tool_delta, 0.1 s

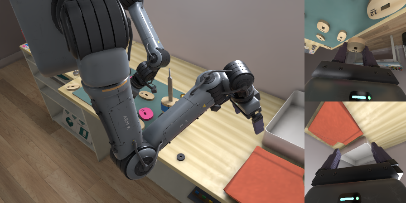R 269 661 648, 32 94 13, -37 0 93, 94. L -197 827 975, -61 79 7, -12 0 -99, 48. Base. Camera 948, -5 65 75, 100 7 0

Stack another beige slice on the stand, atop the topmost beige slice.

R500500500 L498502483488500485491 B500500500
